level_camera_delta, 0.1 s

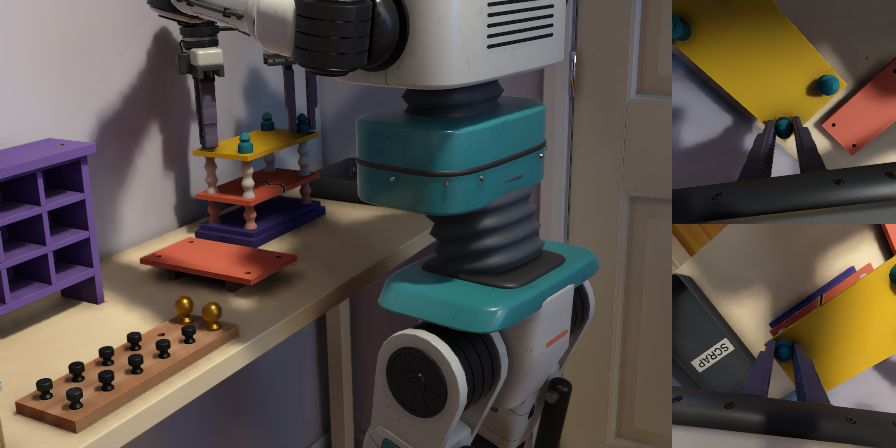R -77 324 1722, 0 100 0, -96 0 -27, 26. L -243 323 1609, 0 100 0, 36 0 -93, 25. Base. Camera 510, -1 29 96, 100 4 0

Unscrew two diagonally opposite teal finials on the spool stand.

R500499500500446500474 L499499500500446500475 B500500500
